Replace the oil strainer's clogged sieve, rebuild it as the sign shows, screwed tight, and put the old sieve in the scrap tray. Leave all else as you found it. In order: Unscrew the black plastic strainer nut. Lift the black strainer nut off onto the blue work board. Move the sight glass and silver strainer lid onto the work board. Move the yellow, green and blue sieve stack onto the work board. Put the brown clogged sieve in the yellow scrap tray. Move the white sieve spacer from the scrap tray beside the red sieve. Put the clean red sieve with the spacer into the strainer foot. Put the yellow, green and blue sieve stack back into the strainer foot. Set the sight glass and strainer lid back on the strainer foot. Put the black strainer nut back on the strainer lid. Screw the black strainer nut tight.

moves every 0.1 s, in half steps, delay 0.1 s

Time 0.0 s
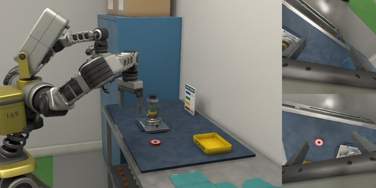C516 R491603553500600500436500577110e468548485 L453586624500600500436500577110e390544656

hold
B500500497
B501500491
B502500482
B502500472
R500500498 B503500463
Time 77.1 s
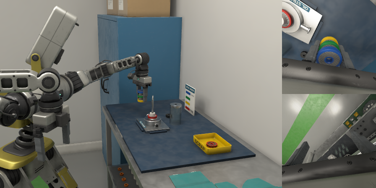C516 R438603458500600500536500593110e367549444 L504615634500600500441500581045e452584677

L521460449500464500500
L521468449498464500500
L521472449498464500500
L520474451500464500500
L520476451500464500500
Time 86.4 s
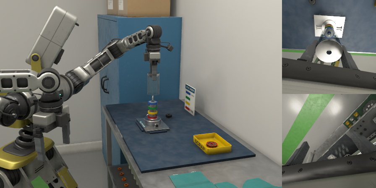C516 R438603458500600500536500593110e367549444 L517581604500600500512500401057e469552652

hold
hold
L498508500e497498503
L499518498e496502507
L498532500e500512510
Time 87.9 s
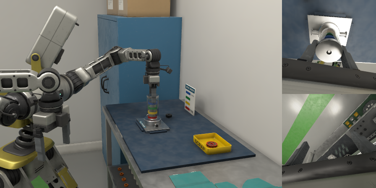C516 R438603458500600500536500593110e367549444 L517610603500600500512500401057e470563658

L498516500
L498508500
hold
L500500500
hold
L500502500500500500517
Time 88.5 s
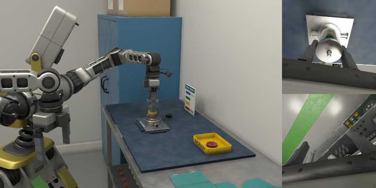C516 R438603458500600500536500593110e367548444 L517613603500600500512500401057e470563658

hold
hold
hold
L500498500
L500484500
L501464502500498500500
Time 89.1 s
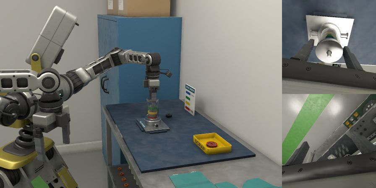C516 R438603458500600500536500593110e367548444 L517612603500600500512500401074e470563658

L505436505500494500500
L508418510500490500500
L516432520500480500500
L523462530500472502500
L530498538500466500500e495498503
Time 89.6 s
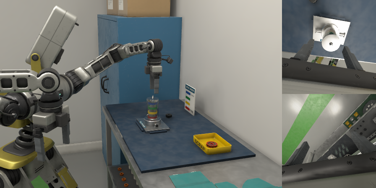C516 R438603458500600500536500593110e367548444 L519596607500600500524500403074e469559656

L533528541500464500500e496508509
L533550543500462500500
L533566543500462500500
L533572543500462500500
L533572541500462500480
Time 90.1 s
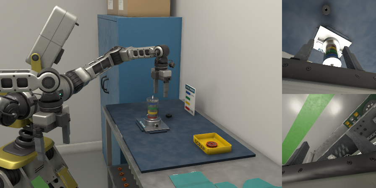C516 R438603458500600500536500593110e367548444 L528607618499600500555500417074e469562658

L533572541500462498500
L533572543500462498500
L531570541500464500500e510534502
L530566538500466500500e512538501
L523552530500472500500e508528500
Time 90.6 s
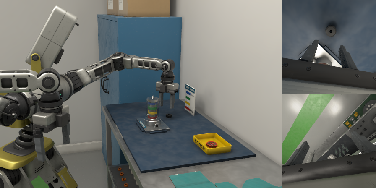C516 R438603458500600500536500593110e367548444 L537628630500600500583500444054e472573660

L516534520500482498500
L508516508500492498500
hold
hold
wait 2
L500506500
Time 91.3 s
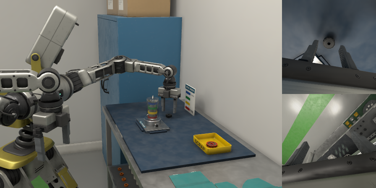C516 R438603458500600500536500593110e367548444 L540633633500600500587500451054e472574660

L500514500
L500524500
L500528500
L500524500
L500516500
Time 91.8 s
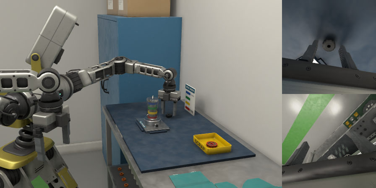C516 R438603458500600500536500593110e367548444 L540638633500600500587500451054e473576660

L498508500
hold
L500500500
L502500500500500500460
L500500500500500500460
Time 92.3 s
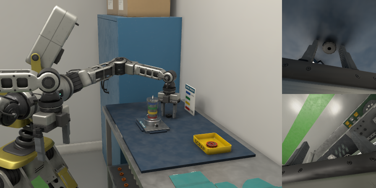C516 R438603458500600500536500593110e367548444 L539640633500600500587500451054e473576660

L500500500500500500460
L500500500500500500490
L500498500500500500490
L500488498500500500490
L500476498
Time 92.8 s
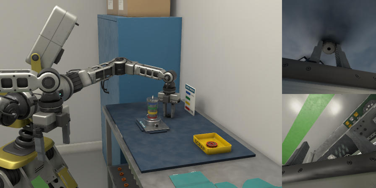C516 R438603458500600500536500593110e367548444 L540639633500600500587500451032e473576660

L499454498500498500500
L493432494500494500500
L486412482500488500500
L478402472500482500500
L469408459500474502500
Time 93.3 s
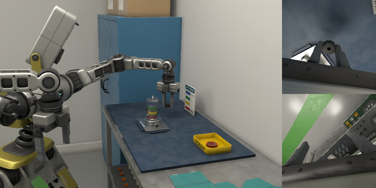C516 R438603458500600500536500593110e367548444 L537619629501600500591499459032e471571660

L461420449500468502500e494464492
L457436442500464502500
L455450441500462500500
L455460441500460500500
L455466441500462502500
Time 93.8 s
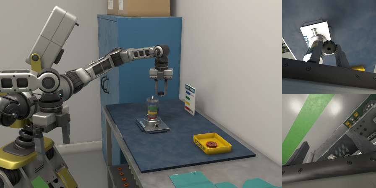C516 R438603458500600500536500593110e367548444 L525603614501600500600499491032e470564658

L458472446500464502500
L464480452500468502500
L475492467500478500500
L486502482500488500500
L494506492
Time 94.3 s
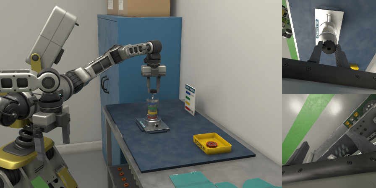C516 R438603458500600500536500593110e367548444 L517599604500600501599499516032e470560656

hold
hold
hold
L502504500
L502508500
L502510500500508500500
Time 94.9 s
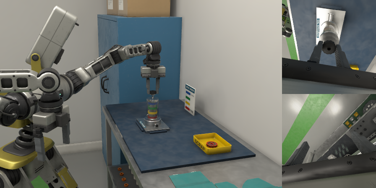C516 R438603458500600500536500593110e367548444 L517600603500600500599500516032e470561656

L500510500500516500500
L500510500500520500500
L500512500500520500500
L500510500500518500500
L500506500500514500500
